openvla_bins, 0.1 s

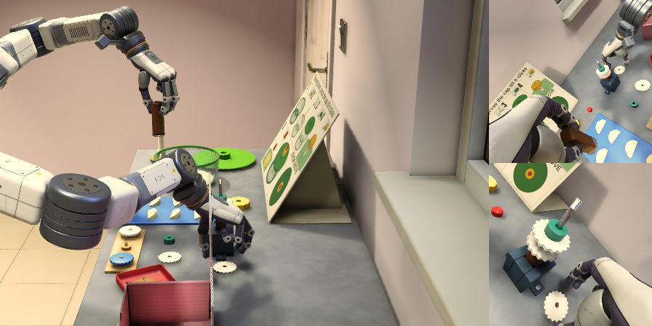R -44 180 1533, 1 94 34, 93 -13 34, 59, tips 15 10 124, 24 84 126, 7 84 125, -10 40 66, -21 39 60. L -207 -129 1749, 0 94 34, -92 -13 38, 18, tips 15 -30 124, 24 -63 125, 6 -64 125, -10 -43 56, -22 -42 51. Base. Camera 736, 0 -94 -34

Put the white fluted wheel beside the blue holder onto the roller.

128 135 130 128 128 128 158 128 128 128 128 128 128 128 128 128 128 128 128 128 128 128 128 128 128 128 128 128 8 128 128 128 128 128 128 128 128 128 128 128 128 128 128 128 128 128 128
